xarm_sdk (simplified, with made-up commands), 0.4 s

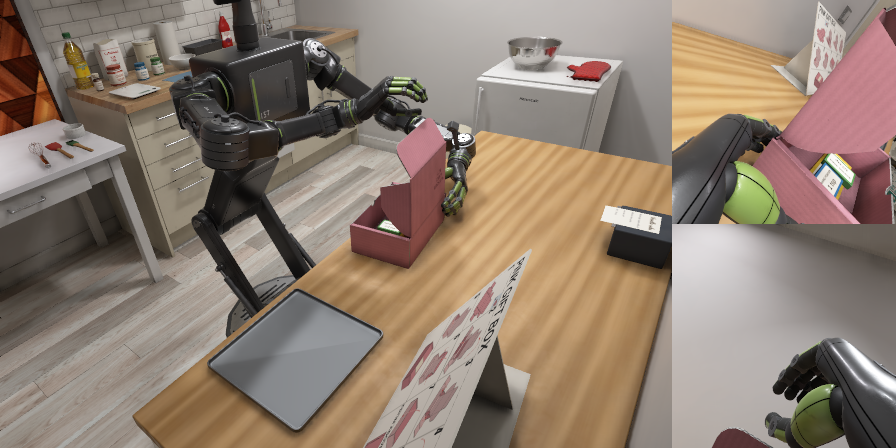R 524 54 1177, 84 45 -31, 27 15 95, 20, tips 15 28 124, 21 62 125, 4 64 125, -12 65 122, -28 67 109. L 536 119 902, -40 -84 -37, -90 43 0, 96, tips 15 12 123, 21 -106 124, 4 -106 126, -13 -107 122, -28 -104 102. Base. Camera 1023 -828 1519, -56 62 -55, 78 63 -7
right.set_servo_cartesian([523.6, 54.3, 1176.8, 108.0, 0.5, 118.5])
right.set_gripper_position(179)
right.move_thumb(14.8, 27.9, 124.1)
right.move_index(20.9, 61.9, 125.0)
right.move_middle(3.8, 64.4, 125.4)
right.move_ring(-12.3, 64.9, 121.7)
right.move_little(-27.6, 67.5, 109.2)
left.set_servo_cartesian([535.7, 119.0, 902.2, -179.3, -68.0, -116.0])
left.set_gripper_position(850)
left.move_thumb(14.8, 12.0, 122.7)
left.move_index(21.1, -106.1, 123.7)
left.move_middle(4.0, -106.2, 125.5)
left.move_ring(-12.7, -107.0, 121.8)
left.move_little(-27.9, -104.3, 102.2)
base.move(0.0, 0.0, 0.0)

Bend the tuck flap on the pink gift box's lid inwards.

right.set_servo_cartesian([541.5, 53.7, 1162.7, 108.1, 0.5, 119.3])
right.set_gripper_position(138)
right.move_thumb(15.4, 32.5, 123.2)
right.move_index(20.8, 60.2, 125.1)
right.move_middle(3.8, 60.0, 124.9)
right.move_ring(-12.3, 61.5, 121.7)
right.move_little(-27.6, 63.5, 109.2)
left.set_servo_cartesian([535.6, 119.3, 902.5, -179.3, -68.0, -116.0])
left.move_index(21.2, -106.4, 124.2)
left.move_middle(4.1, -105.9, 125.5)
left.move_ring(-12.6, -106.9, 121.8)
left.move_little(-27.6, -103.7, 102.6)
